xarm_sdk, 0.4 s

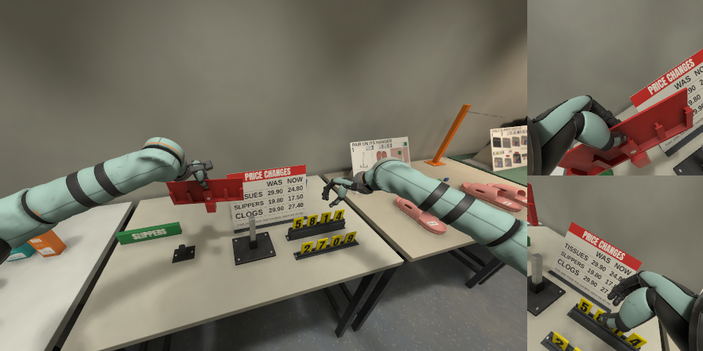R 571 -217 252, -2 35 -94, 97 25 7, 22, tips 13 22 104, 20 57 105, 5 56 105. L 566 179 323, 22 -24 -95, -95 -26 -16, 0, tips 12 -31 104, 19 -41 105, 6 -43 105. Base. Camera 113 0 628, 86 0 -52, 0 -100 0
right.set_servo_cartesian([570.9, -217.4, 252.2, 175.6, -19.8, 105.9])
right.set_gripper_position(227)
right.move_thumb(12.7, 22.4, 104.5)
right.move_index(19.6, 56.9, 105.0)
right.move_middle(5.2, 56.2, 105.2)
left.set_servo_cartesian([566.2, 178.6, 322.8, -170.5, -16.6, -77.4])
left.set_gripper_position(0)
left.move_thumb(11.9, -31.2, 104.2)
left.move_index(19.3, -40.6, 105.0)
left.move_middle(5.7, -43.0, 104.6)
base.move(0.0, 0.0, 0.0)

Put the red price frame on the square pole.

right.set_servo_cartesian([570.6, -217.9, 252.3, 175.5, -19.8, 106.0])
right.move_thumb(12.8, 22.1, 104.6)
right.move_index(19.6, 57.0, 105.0)
left.set_servo_cartesian([576.1, 86.2, 349.6, -170.4, -16.7, -77.5])
left.move_thumb(14.9, -47.6, 97.8)
left.move_index(18.1, -36.2, 102.9)
left.move_middle(4.7, -38.0, 102.0)
base.move(0.0, -0.1, 0.0)
